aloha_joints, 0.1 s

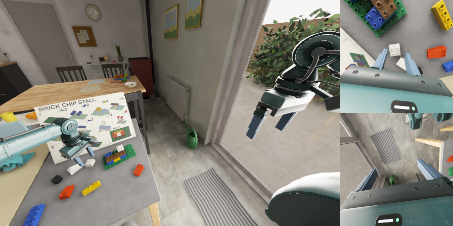R joints 31 111 -7 126 -61 98 -149, 274 -382 315, 0 0 -100, 0 100 0, 110. L joints 82 36 -98 66 89 -76 87, 570 261 49, 0 0 -100, -83 56 0, 48. Torso joints 372. Base. Camera 114 -27 541, 80 -25 -54, -30 -95 0
[1.438, 0.625, -1.708, 1.159, 1.559, -1.331, 1.517, 0.43, 0.533, 1.935, -0.128, 2.197, -1.059, 1.717, -2.599, 1.00, 0.372, 0.000, 0.000, 0.000]

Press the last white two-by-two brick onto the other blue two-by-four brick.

[1.436, 0.624, -1.709, 1.161, 1.556, -1.329, 1.517, 0.43, 0.532, 1.936, -0.127, 2.197, -1.059, 1.716, -2.599, 1.00, 0.372, 0.000, 0.000, 0.000]
